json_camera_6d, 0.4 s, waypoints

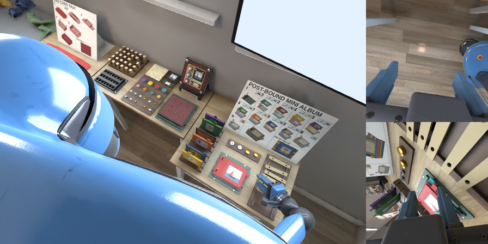R 362 275 836, -27 -31 91, 2 94 33, 34. L -467 -93 887, 0 47 88, 84 47 -25, 94. Base. Camera 938, 0 -47 -88
{"right": {"position": [0.362, 0.275, 0.836], "rotation": [0.962, -0.107, 0.250, 0.019, 0.944, 0.330], "gripper": 0.034}, "left": {"position": [-0.467, -0.093, 0.887], "rotation": [0.536, -0.743, 0.399, 0.844, 0.473, -0.254], "gripper": 0.094}, "base": [0.000, 0.000, 0.000]}

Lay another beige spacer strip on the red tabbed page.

{"right": {"position": [0.390, 0.282, 0.838], "rotation": [0.979, 0.150, 0.135, -0.156, 0.987, 0.040], "gripper": 0.034}, "left": {"position": [-0.467, -0.093, 0.887], "rotation": [0.536, -0.744, 0.399, 0.844, 0.473, -0.254], "gripper": 0.094}, "base": [0.000, 0.000, 0.000]}
